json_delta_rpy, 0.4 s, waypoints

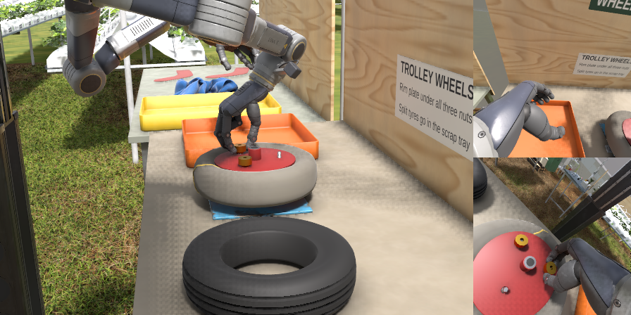R 417 -26 108, -1 1 -100, -98 -21 1, 21, tips 16 29 124, 24 65 126, 6 65 125, -10 43 56, -22 42 51. L 463 296 239, 23 -64 -73, -96 -28 -6, 63, tips 15 -8 124, 21 -86 125, 4 -86 125, -12 -87 122, -28 -89 109. Base. Camera 286 -1257 457, 9 95 -29, 99 -11 -3

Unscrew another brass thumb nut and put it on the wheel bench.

{"right": {"position": {"x": 0.3, "y": -1.3, "z": -0.2}, "rotation": {"roll": -0.5, "pitch": -0.2, "yaw": -31.8}, "grip": 0.35, "thumb": {"thumb_x": -0.8, "thumb_y": -7.6, "thumb_z": 0.1}, "index": {"index_x": 0.0, "index_y": 7.8, "index_z": 0.1}, "middle": {"middle_x": 0.0, "middle_y": 7.6, "middle_z": 0.0}, "ring": {"ring_x": 0.1, "ring_y": -2.7, "ring_z": 3.0}, "little": {"little_x": 0.0, "little_y": -1.0, "little_z": 1.0}}, "left": {"position": {"x": 0.2, "y": -0.7, "z": 0.1}, "thumb": {"thumb_x": 0.3, "thumb_y": 0.1, "thumb_z": -0.1}, "index": {"index_x": 0.0, "index_y": 0.1, "index_z": -0.1}, "middle": {"middle_x": 0.0, "middle_y": 0.2, "middle_z": 0.0}, "little": {"little_x": 0.0, "little_y": 0.0, "little_z": 0.1}}, "base": {"forward": 0.0, "left": 0.1, "turn_left": 0.0}}
